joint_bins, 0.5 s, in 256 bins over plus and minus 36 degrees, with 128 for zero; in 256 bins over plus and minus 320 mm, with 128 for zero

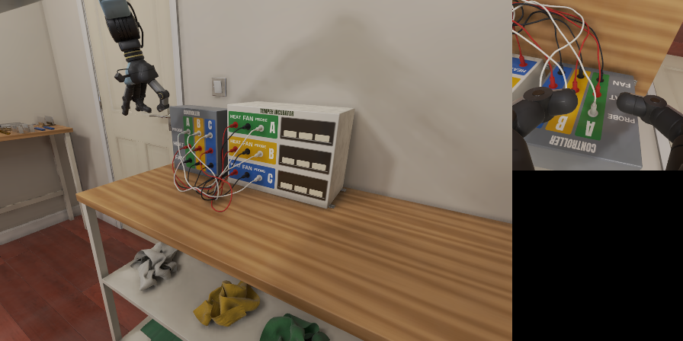R joints -52 56 -11 87 -9 33 -42, 657 495 1109, 23 -11 -97, -8 99 -13, 39, tips 0 -33 158, 30 125 156, 0 30 160, -30 122 159. Torso joints 836. Camera 39 -326 1222, 81 49 -33, 53 -85 3

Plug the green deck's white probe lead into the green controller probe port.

done
